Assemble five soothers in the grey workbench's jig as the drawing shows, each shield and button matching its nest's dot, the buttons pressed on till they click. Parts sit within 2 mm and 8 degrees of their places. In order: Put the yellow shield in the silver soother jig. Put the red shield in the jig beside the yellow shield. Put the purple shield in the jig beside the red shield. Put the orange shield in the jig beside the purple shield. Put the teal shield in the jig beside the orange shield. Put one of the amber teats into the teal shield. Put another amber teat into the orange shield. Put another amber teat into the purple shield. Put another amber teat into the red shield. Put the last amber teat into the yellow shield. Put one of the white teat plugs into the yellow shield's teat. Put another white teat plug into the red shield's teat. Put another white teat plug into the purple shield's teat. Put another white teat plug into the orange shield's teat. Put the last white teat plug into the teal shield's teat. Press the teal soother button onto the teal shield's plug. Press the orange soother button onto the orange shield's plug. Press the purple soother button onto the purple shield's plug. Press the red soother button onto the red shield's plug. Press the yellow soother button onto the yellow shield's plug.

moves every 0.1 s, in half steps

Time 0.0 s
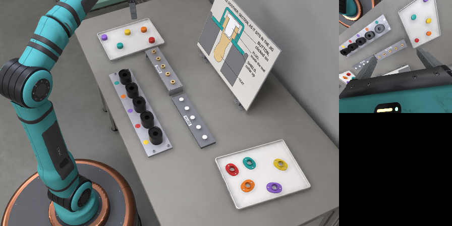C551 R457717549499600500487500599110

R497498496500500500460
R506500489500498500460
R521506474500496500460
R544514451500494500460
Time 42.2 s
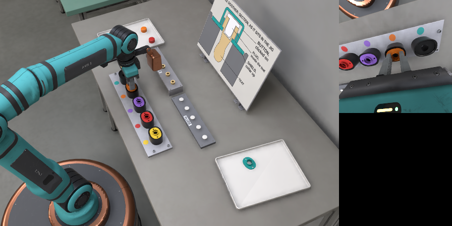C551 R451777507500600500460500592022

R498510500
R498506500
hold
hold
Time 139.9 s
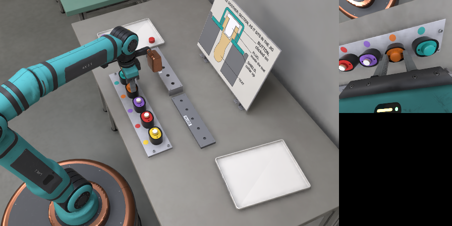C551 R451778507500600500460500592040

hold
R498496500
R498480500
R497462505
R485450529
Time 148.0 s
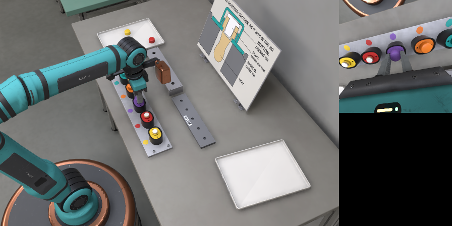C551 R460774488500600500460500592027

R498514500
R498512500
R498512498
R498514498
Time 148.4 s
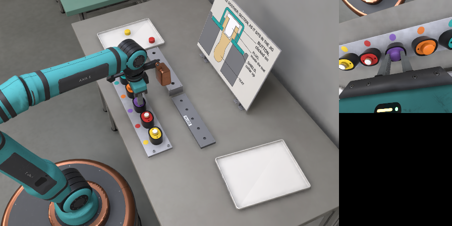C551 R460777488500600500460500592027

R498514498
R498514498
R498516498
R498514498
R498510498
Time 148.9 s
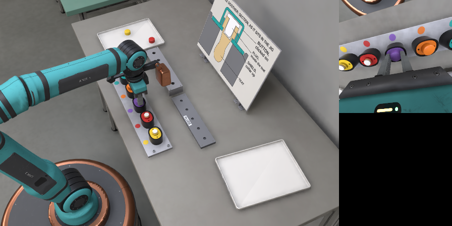C551 R460778488500600501460500592027

R498506498
R498500498
hold
hold
hold
R498498498
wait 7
R498498498500500500513
hold
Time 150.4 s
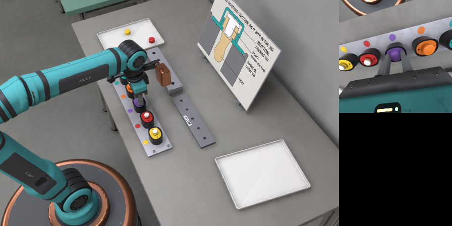C551 R460778488500600501460500592037

hold
hold
R498494500
R498478500
R500460508
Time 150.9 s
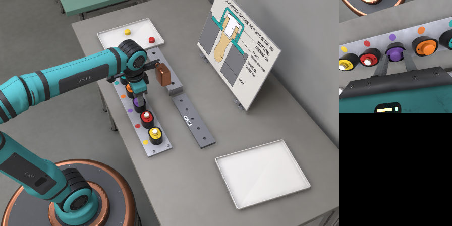C551 R460777488500600501460500592040

R501452538
R506454576
R509468612
R511480632
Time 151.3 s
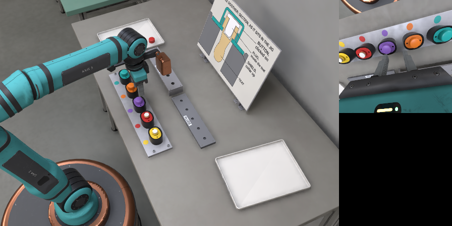C551 R460770495501600501460500592040

R510490641
R511494644
R511496644
R511498644
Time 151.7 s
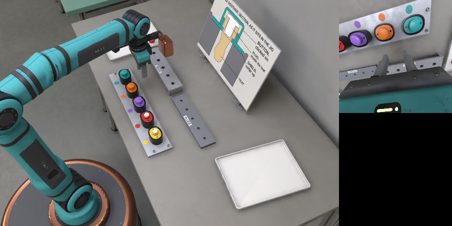C551 R463769520500600500460500592040

R511500644
R511500644
R511498644
R511498644
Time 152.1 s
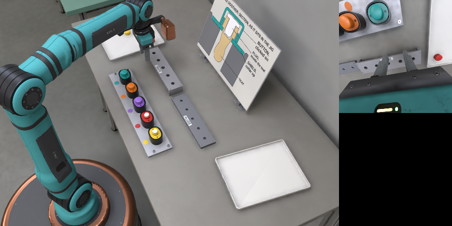C551 R465769543500600500460500592040

R511498644
R511500642
R511504642
R510512639
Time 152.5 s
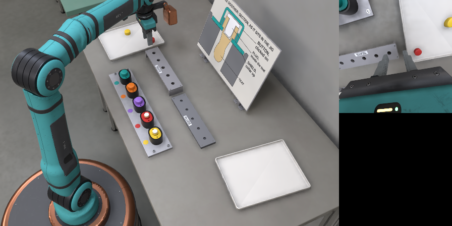C551 R467769567500600500460500592040

R509530622
R509548600
R504554566
R503550538
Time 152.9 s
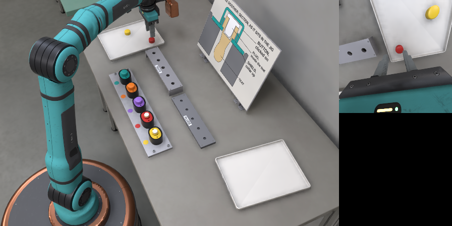C551 R468776585500600500460500592040

R501532516
R499516504
hold
hold
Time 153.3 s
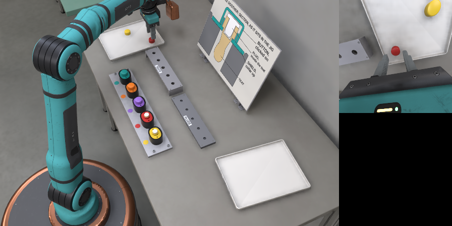C551 R469780587500600500460500592040

hold
hold
R498510498
R498522498
R498530498
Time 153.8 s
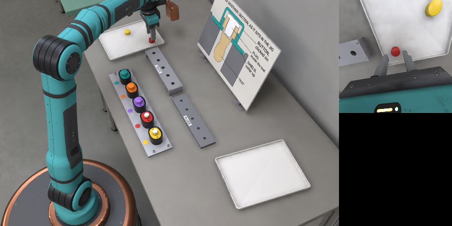C551 R469782587500600500460500592040

R498530498
R498526498
R498522498
hold
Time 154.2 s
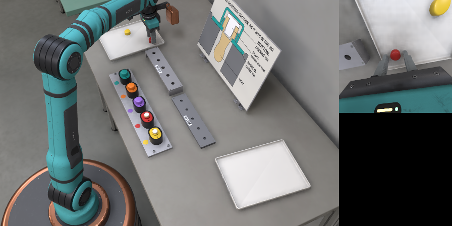C551 R468787587500600500460500592040

R500504498
hold
R500498498
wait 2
R498496498500500500460
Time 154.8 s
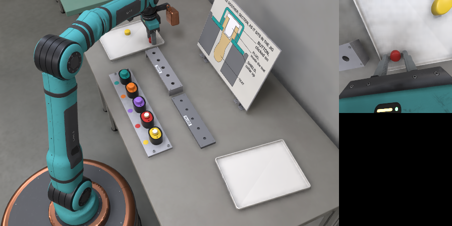C551 R469788587500600500460500592040

hold
hold
hold
R500488498
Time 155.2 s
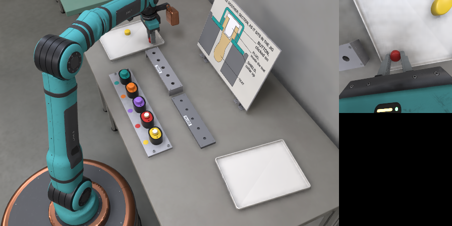C551 R468788587500600500460500592027

R500474498
R499450494
R497422486
R497408464
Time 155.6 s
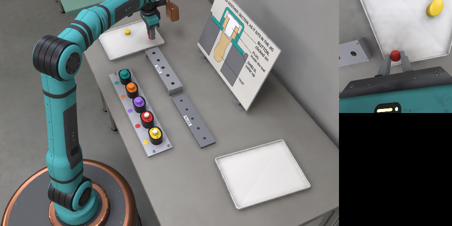C551 R469780586500600500460500592027

R497404431
R497420399
R498446372
R498470360
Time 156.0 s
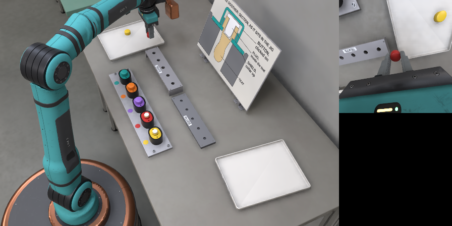C551 R468768570500600501460499592027

R497486354
R496494352
R496496350
R496498350
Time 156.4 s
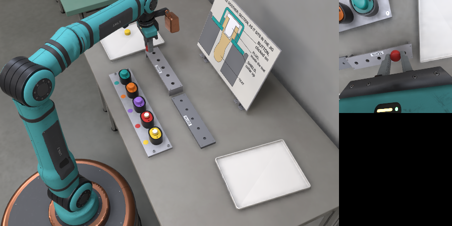C551 R468767547500600501460499592027

R496498350
R496498350
R496498352
R496498352
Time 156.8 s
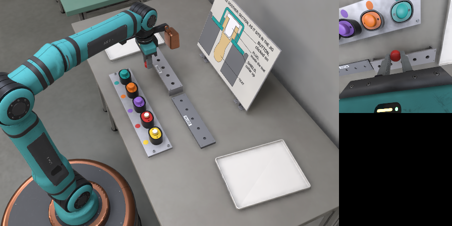C551 R468767523500600501460499592027

R498498352
R498498350
R496498350
R496498350
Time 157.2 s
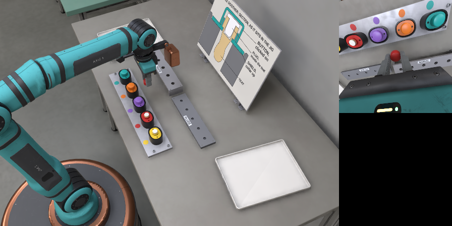C551 R468767500500600501460499592027

R496500352
R498504358
R497512366
R498520391
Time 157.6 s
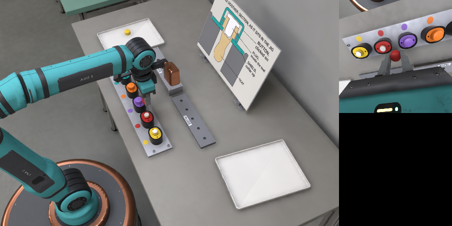C551 R468768477500600502460498592027

R499528421
R499528453
R500518478
hold
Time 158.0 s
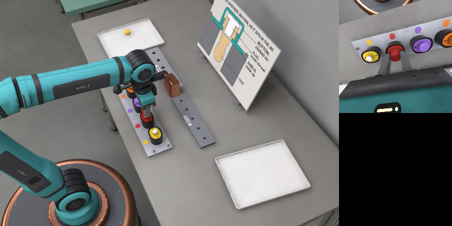C551 R468773469500600501460499592027

R499500496498500500500
hold
hold
R498500500
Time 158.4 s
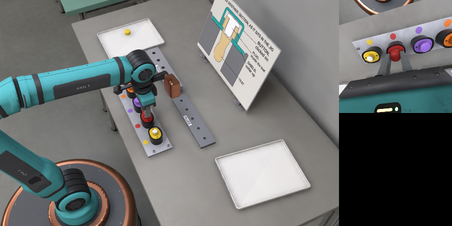C551 R468773469500600500460500592027

R498504500
R498508500
R498512500
R498512500
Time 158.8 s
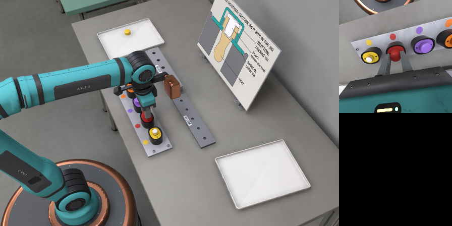C551 R468774469500600500460500592027

R498514500
R498514498
R498514498
R500514498
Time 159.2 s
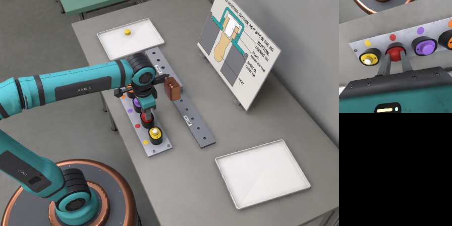C551 R468777469500600500460500592027

R500514500
R498512500
R498514500
R498516500
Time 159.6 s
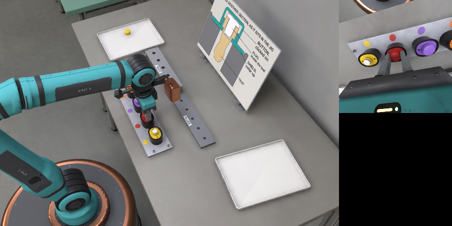C551 R468778469500600500460500592027

hold
R498512498
R498508498
R498502498
R498500498
hold
hold
R498498500500500500500
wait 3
R498498498500500500513
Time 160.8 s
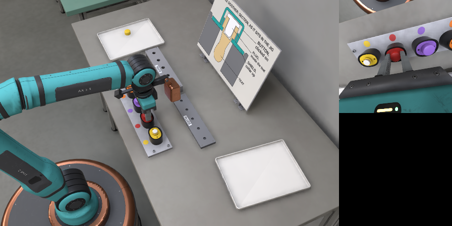C551 R468778469500600500460500592027

hold
hold
hold
R498496500
R498482500
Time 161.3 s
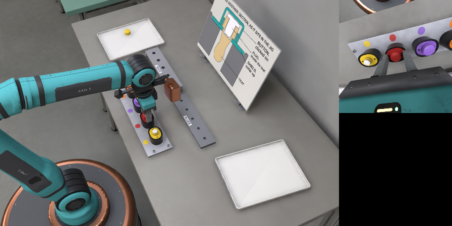C551 R468778469500600500460500592040

R497462505
R492448532
R484448568
R477460604
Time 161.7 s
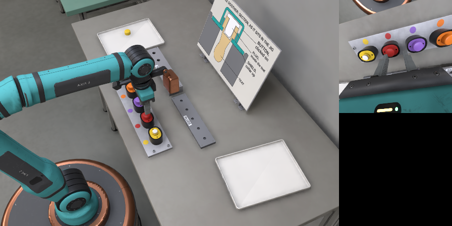C551 R467770475500600500460500592040

R471474628
R469486638
R466494643
R466498645
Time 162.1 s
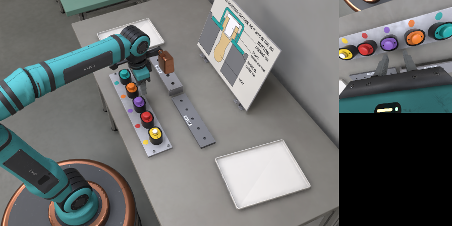C551 R462768497500600499460501592040

R467498647
R467498647
R467498647
R466498645
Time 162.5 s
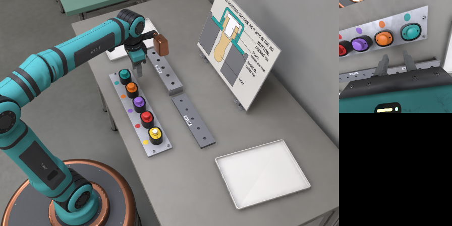C551 R457768520500600499460501592040

R466498645
R466500645
R466500645
R468500644
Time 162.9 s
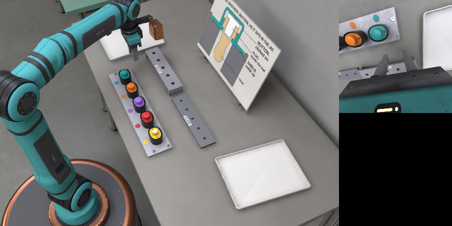C551 R452768543500600499460501592040

R468498644
R468498644
R466498645
R468498644
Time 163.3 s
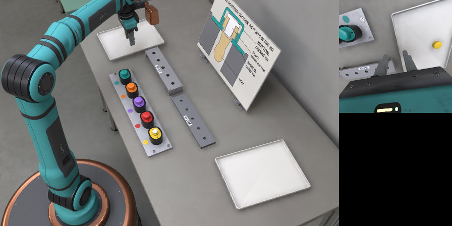C551 R447768567500600499460501592040

R468500644
R468504642
R468512640
R471530626
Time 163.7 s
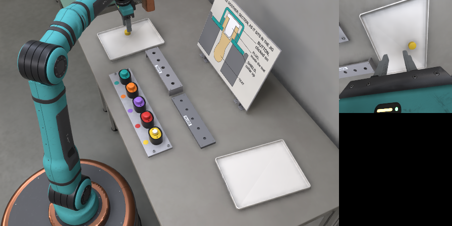C551 R443769590500600499460501592040

R475548606
R483558572
R488556543
R493538518
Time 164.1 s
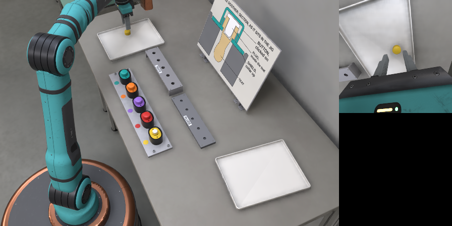C551 R440778602500600499460501592040

hold
hold
hold
hold
R500510498
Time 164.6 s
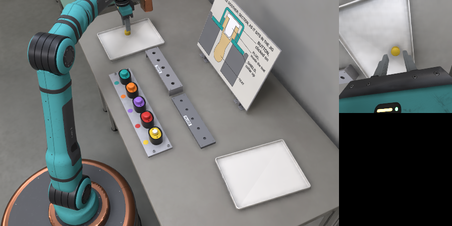C551 R440780602500600500460500592040

R498524498
R498532498
R498532498
R500526498
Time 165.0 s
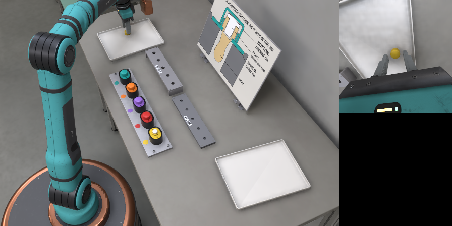C551 R440784602500600500460500592040

R500522498
hold
hold
hold
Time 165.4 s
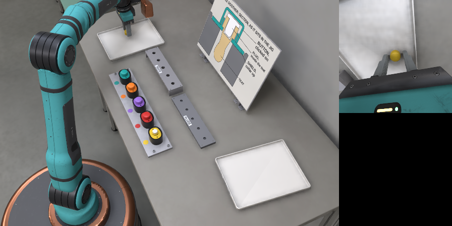C551 R440788602500600500460500592040

hold
R498498498500500500460
hold
hold
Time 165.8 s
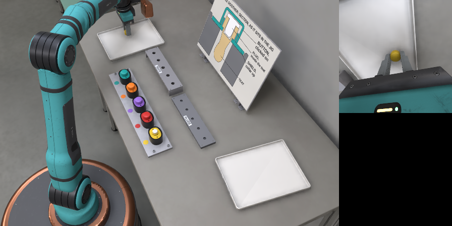C551 R440788602500600500460500592027

hold
R499494496
R499480496
R499460496
R500432492
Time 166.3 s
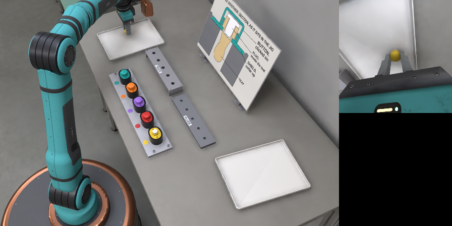C551 R440786602500600500460500592026

R502410479
R509402449
R517406417
R525432387
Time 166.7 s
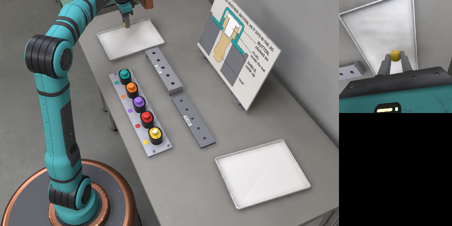C551 R441772596500600500460500592026

R530456368
R532478358
R531490354
R533496351
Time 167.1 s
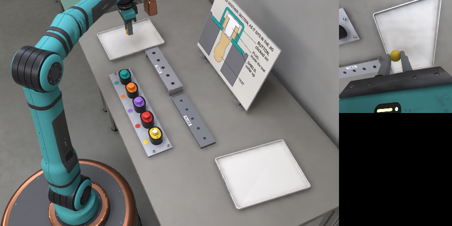C551 R447766575499600500460500592026

R533496351
R533498351
R533498351
R533498351
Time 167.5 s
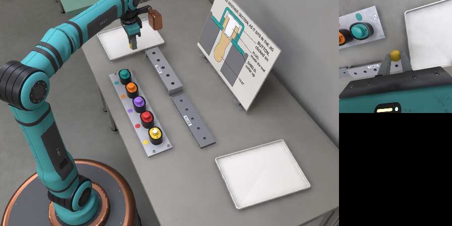C551 R452766551499600500460499592026

R533498351
R533496351
R533496351
R533498351
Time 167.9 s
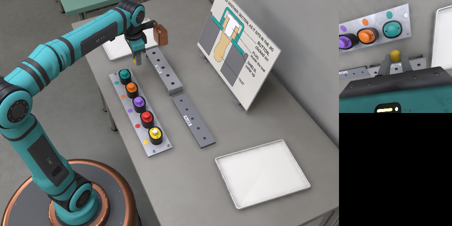C551 R458766528499600500460499592026

R533498351
R533498351
R533498351
R533498351
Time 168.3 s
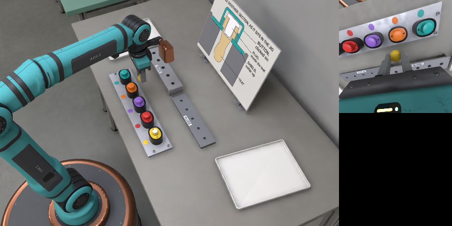C551 R463766504499600501460499592026

R533498351
R535498353
R535498351
R535500353
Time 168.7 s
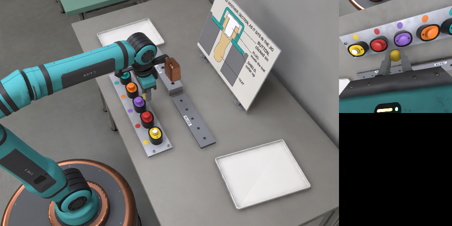C551 R469766481499600501460499592026

R533502353
R531510362
R528518377
R521528406
